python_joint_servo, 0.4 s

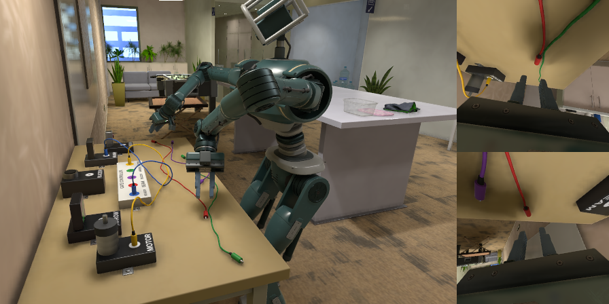R joints 103 71 -126 118 -141 82 -64, 448 -451 71, 38 -58 -72, 84 54 1, 27. L joints 103 38 -127 122 -115 101 -21, 397 296 68, 21 67 -71, -96 28 -1, 26. Torso joints 400. Base. Camera 606 1064 460, -32 -89 -32, -94 33 2
right.servo_j([1.801, 1.240, -2.205, 2.053, -2.454, 1.439, -1.117])
right.gripper.move(0.027)
left.servo_j([1.791, 0.671, -2.224, 2.128, -2.007, 1.766, -0.363])
left.gripper.move(0.026)
torso.move(0.400)
base.move(0.000, 0.000, 0.000)

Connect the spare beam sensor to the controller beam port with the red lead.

right.servo_j([1.770, 1.240, -2.218, 2.039, -2.487, 1.418, -1.098])
left.servo_j([1.767, 0.666, -2.235, 2.115, -2.025, 1.751, -0.356])
